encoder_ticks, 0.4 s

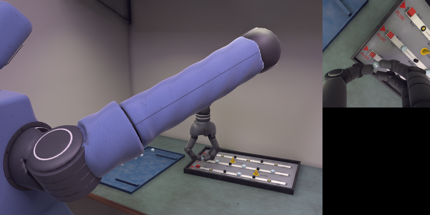R joints 120 38 -129 99 -68 20 -160, 802 -295 58, -1 0 -100, 60 -80 -1, 7, tips 0 -17 159, 15 15 161, -15 9 159. Torso joints 540. Base. Camera -411 -719 635, 86 44 -26, 44 -90 -3
3412,2478,586,3174,1278,2276,231,7,0,-17,159,15,15,161,-15,9,159,540,0,0,2048

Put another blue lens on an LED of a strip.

3396,2502,566,3157,1288,2256,192,3,0,-15,158,15,12,159,-15,10,159,539,0,0,2048
